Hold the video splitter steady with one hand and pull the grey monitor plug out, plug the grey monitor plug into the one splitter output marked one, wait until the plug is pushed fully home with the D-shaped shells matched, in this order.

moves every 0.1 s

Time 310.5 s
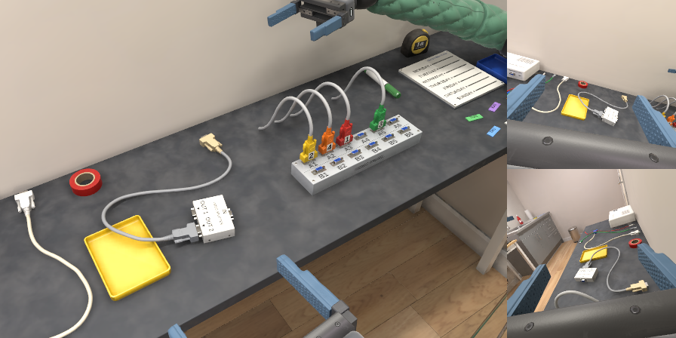C544 R515619472426507433434514574110e670661535 L492601311441507580580498560110e545698195

R501498499 L501499499
R503498496501501499500 L500500502499502500500
R506497492503501498500 L498502508498505501500
R508497485505502497500 L496505515496509502500
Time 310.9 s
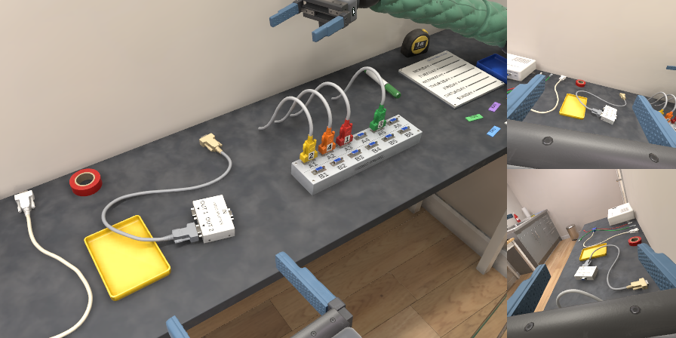C544 R516619471426509434435513575110e671659535 L491601313443508582582499557110e544697196

R509498479506503496500 L495508521494512502500
R507500474507504494500 L494510525493515503500
R505501471507504493500 L493511528493516503500
R501503470508504493500 L493512529492517503500
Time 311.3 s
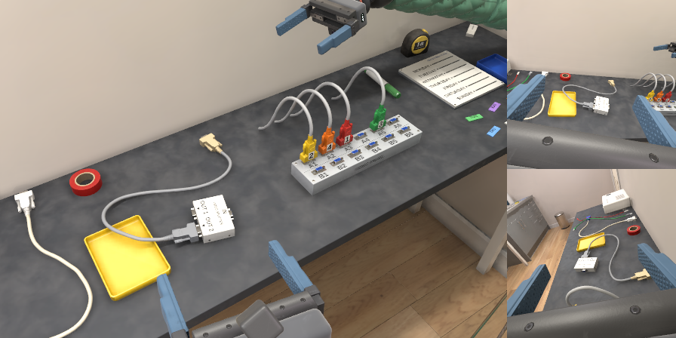C544 R518620461423521439440511579110e672648537 L488606323460515590592507539110e538695200

R498505470508504494500 L493512530491517503500
R496506470508504494500 L493512529491518503500
R494507471507504493500 L494513528492517503500
R493508471507504493500 L494514528492518503500
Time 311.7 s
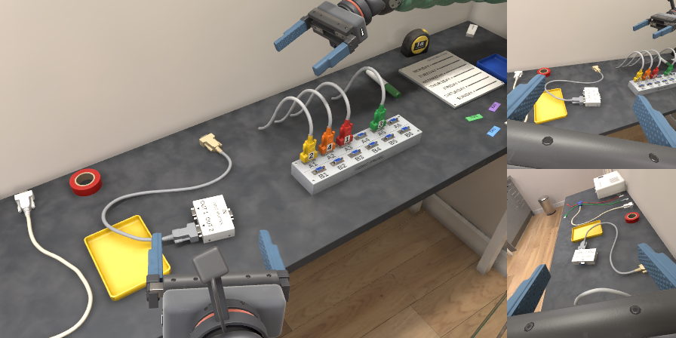C544 R515623448423536448446507584110e666628539 L485612338485526595598515511110e527693209

R491509472507504493500 L493514528492518503500e472500535
R490509473506504494500e469433496 L493514527491517503500e472498536
R489510474506504494500e466436493 L493514526491516503500
R489511475506504494500 L493514526492517503500
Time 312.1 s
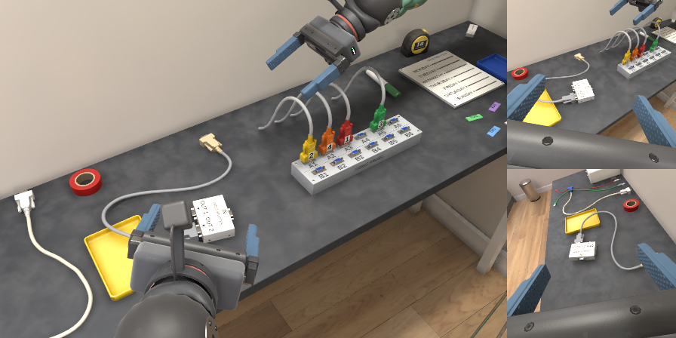C544 R511628438424547456452504588110e655602538 L481619350507538592597519484110e516692222

R488511475506503493500 L493515527492517503500
R487512475505503493500 L493515526491517503500
R487513475505503494500 L493515525491517503500
R487513476505503494500 L493516524491517503500
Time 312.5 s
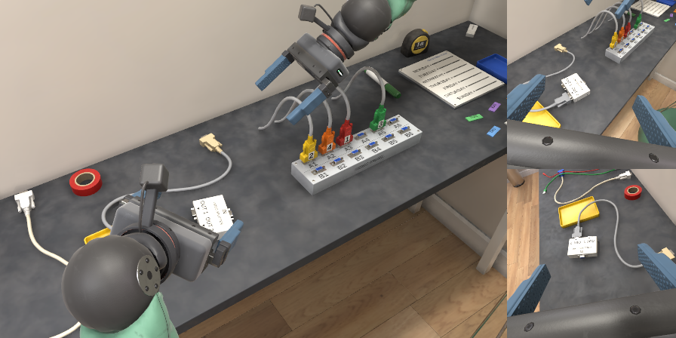C544 R506633429426556462456502590110e639580532 L478625359526548584590519462110e506688236

R487514478504503494500 L493516525492517503500
R487513478504503494500 L493516524492517503500
R487515479504503494492 L493517523492517503460
R486515478504503495500 L493517522491517504460
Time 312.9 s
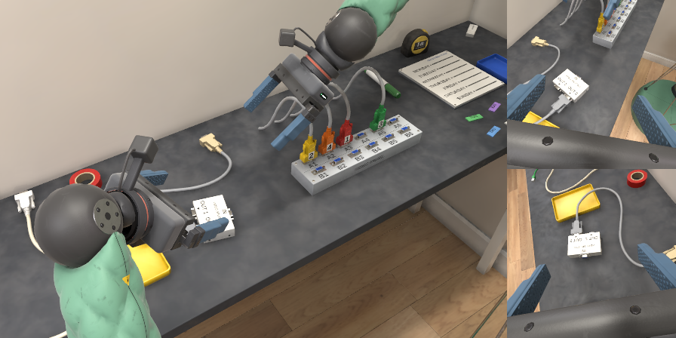C544 R499640419431566470460501592106e622566524 L474634371545559567575516435104e498683251

R485517480503503495500 L492518522491517504460
R486517480503503494500 L492519522492517503460e483474524
R486518482503503494500 L493520521492517503474e483463514
R487518482503503495500 L492520518492516504500e483457512
